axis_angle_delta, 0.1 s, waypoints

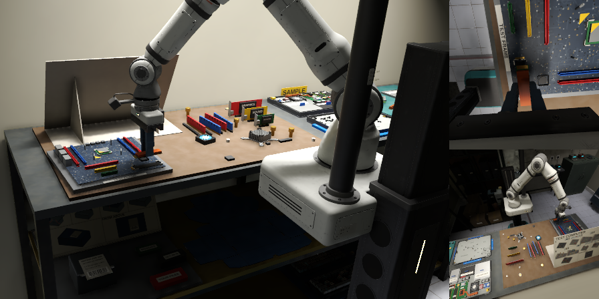R 388 417 929, 0 -1 -100, 100 5 0, 19. Base. Camera -696 832 1430, 78 -48 -39, -50 -86 6

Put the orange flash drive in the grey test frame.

position: -0.3 0.4 -1.6; rotation: 0.53 0.81 -0.25 0.2; gripper: 0.0
base: 0.0 0.0 0.0
